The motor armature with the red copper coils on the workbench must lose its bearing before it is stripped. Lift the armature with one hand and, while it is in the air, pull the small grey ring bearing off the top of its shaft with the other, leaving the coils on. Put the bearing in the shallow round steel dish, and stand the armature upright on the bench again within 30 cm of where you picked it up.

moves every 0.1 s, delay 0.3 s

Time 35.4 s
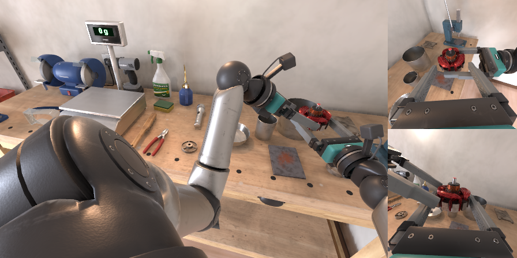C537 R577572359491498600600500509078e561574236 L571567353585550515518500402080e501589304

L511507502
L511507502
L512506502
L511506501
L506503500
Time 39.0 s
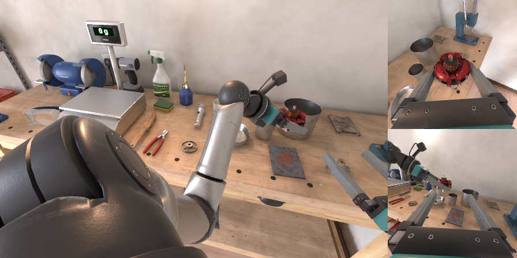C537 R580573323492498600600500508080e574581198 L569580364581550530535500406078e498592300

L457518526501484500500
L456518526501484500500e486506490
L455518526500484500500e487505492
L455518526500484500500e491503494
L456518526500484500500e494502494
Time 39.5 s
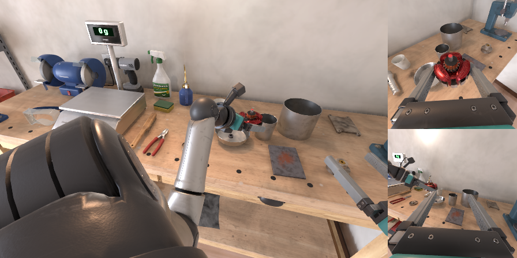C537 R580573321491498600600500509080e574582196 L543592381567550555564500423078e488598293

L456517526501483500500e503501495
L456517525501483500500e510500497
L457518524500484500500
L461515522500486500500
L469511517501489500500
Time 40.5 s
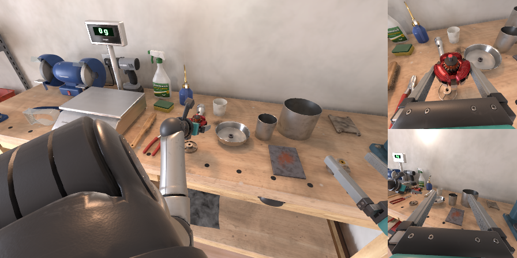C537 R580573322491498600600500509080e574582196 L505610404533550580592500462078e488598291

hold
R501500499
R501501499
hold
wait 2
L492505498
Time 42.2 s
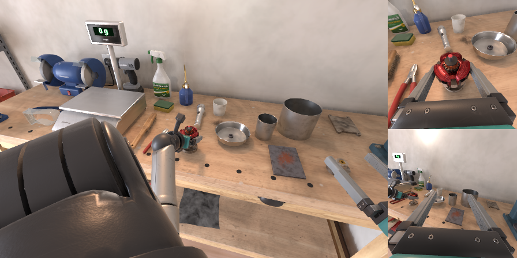C537 R580573321491498600600500509080e573582196 L498623403533550580593500462078e482600288

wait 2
L500498499
L500499499
L500500499
L500501499
L500502499e495501498
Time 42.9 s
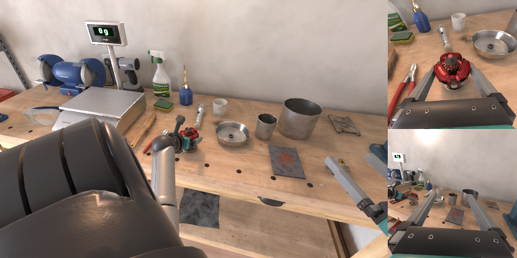C537 R580573321491498600600500509080e573582196 L498625403533551580593500462078e482600288

L500503499e495501498
Le498500499
L500504499
hold
hold
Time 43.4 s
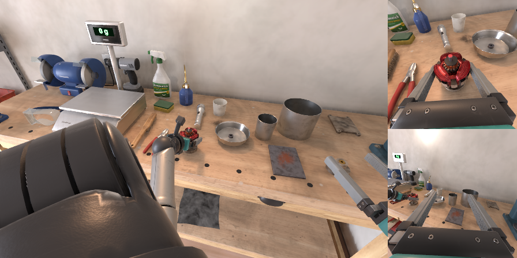C537 R580573322491498600600500509080e573582197 L498625403533550580593500462078e481600288

L500499499
L500496499
L500494498
hold
L500495500
L500499501
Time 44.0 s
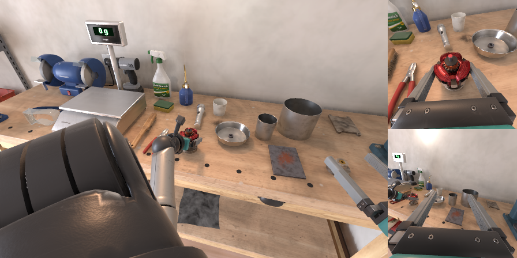C537 R580573321491498600600500509080e573582196 L498625402533551580593500462078e481600287

L500500500
L500500499
L499501499
L499502499
hold
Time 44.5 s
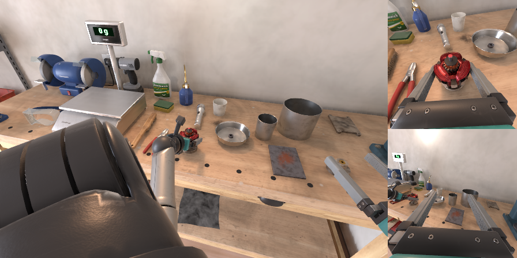C537 R580573321491498600600500509080e573582196 L498625402533551580593500462078e481600287

hold
hold
L500500500
L500503500
L500504499
L500504499501500500510
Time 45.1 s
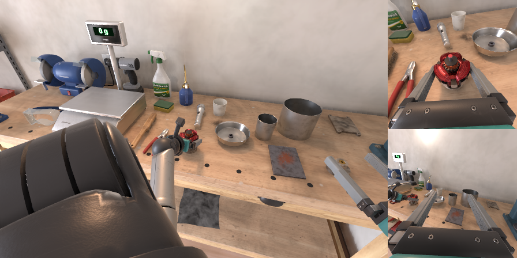C537 R580573321491498600600500509080e573582196 L498627403533551580593500462078e481600287

hold
hold
hold
hold
hold
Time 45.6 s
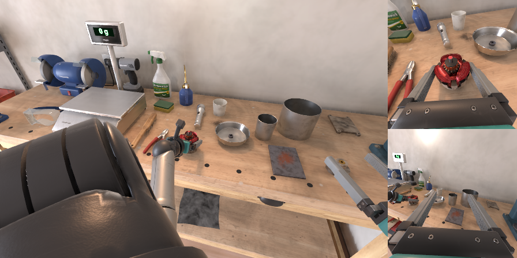C537 R580573322491498600600500509080e573582197 L498628403533549581593500462080e481600287

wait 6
L500500501
hold
hold
L500500500
hold
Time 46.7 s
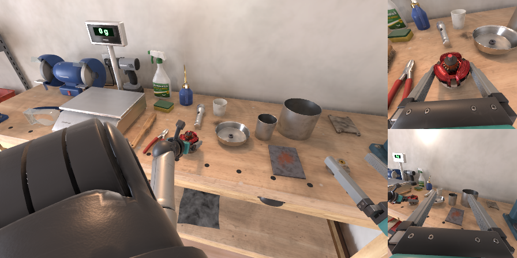C537 R580573322491498600600500509080e573582197 L498629403533550580593500462080e481600287

L498497495
L495492487
L493489481
L492487479
L491485478
L491483478
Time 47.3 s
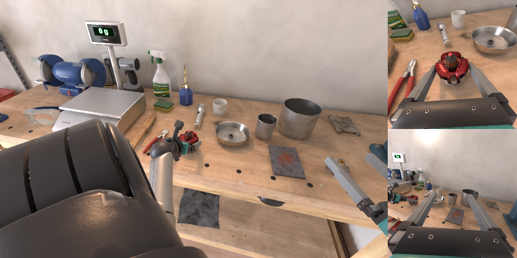C537 R580573321491498600600500509080e573582196 L496627399533550580593500462080e480601285

L491477477
L490470475
L491470475e491501485
L493475479500501500500
L495484487
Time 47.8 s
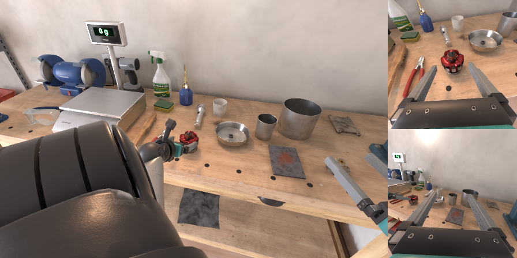C537 R580573321491498600600500509080e573582196 L491616386532550580593500463080e479602274

L498493495
hold
hold
hold
L500499500
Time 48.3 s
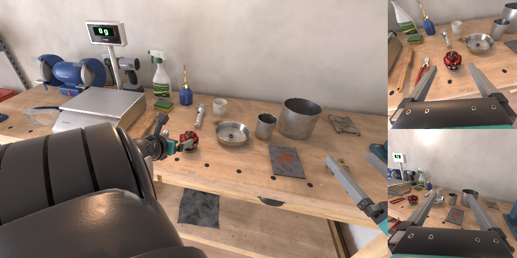C537 R580573322491498600600500509080e573582196 L488607379533550580592500462080e475602269

hold
hold
hold
hold
hold
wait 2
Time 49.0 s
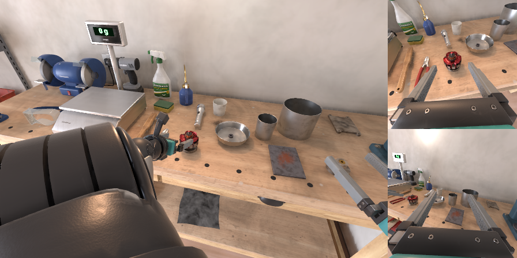C537 R580573321491498600600500509080e574582196 L488606379533550580592500462080e475602269

hold
hold
hold
hold
hold
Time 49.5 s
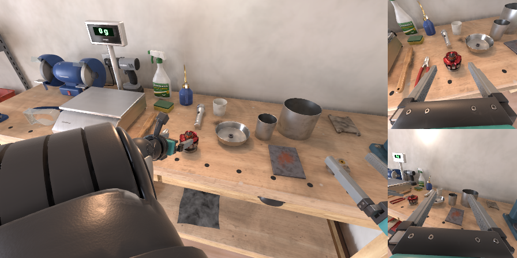C537 R580573321491498600600500509080e574582196 L488606379533550580592500462080e475602269

done
